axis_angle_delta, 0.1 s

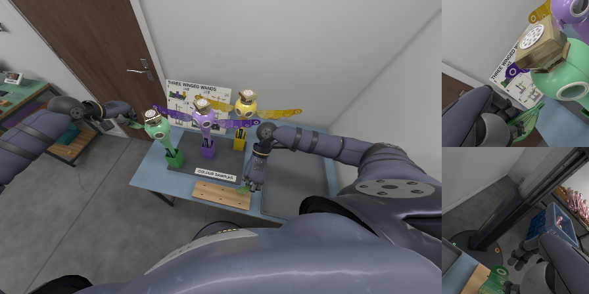R 279 -207 223, -1 7 -100, -87 49 5, 23, tips 15 28 124, 24 66 125, 7 66 125, -10 40 66, -21 40 59. L 632 227 343, 18 4 -98, -72 69 -11, 0, tips 16 -44 123, 20 -55 125, 4 -51 125, -13 -47 121, -28 -51 109. Base. Head -16 57. Camera 117 -19 810, 52 -15 -84, -28 -96 0

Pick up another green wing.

right position: 0.1 0.2 -2.8; gripper: 1.5; thumb: 0.0 0.4 0.0; index: 0.0 -0.5 0.0; middle: 0.0 -0.5 0.0; ring: 0.0 0.0 0.0; little: 0.0 0.0 0.0
left position: 0.0 0.0 0.0; thumb: -0.1 -3.1 -1.7; index: -0.1 2.3 -1.2; middle: 0.1 0.9 -0.5; ring: 0.1 0.3 -0.2; little: 0.0 0.0 0.0
base: 0.0 0.0 0.0
